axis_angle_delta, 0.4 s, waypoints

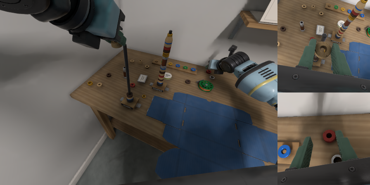R 716 -519 858, 71 -27 -65, -34 -94 2, 44. L 504 23 1138, 68 -35 -64, -46 -89 0, 29. Base. Head -6 49. Camera 208 -8 1257, 66 -7 -75, -10 -99 0

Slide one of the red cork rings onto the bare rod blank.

right position: 2.0 -1.6 -3.3
left position: 3.1 -1.7 -0.4; gripper: 2.5
base: 0.0 0.0 0.0
head: 0.0 -0.1
